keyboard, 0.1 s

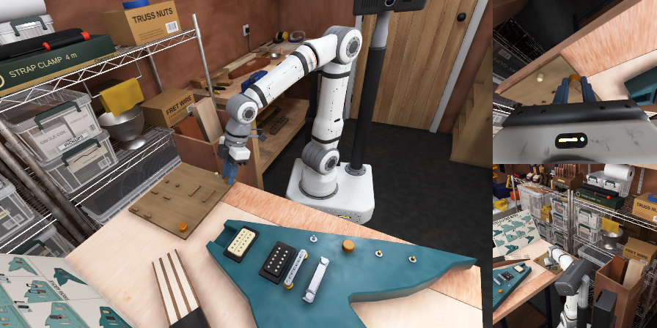R -124 507 589, -33 93 -19, 51 0 -86, 23. Base. Camera 561, -8 61 79, 99 13 0

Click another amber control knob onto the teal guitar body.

> d18 r5 s15 q3 x23
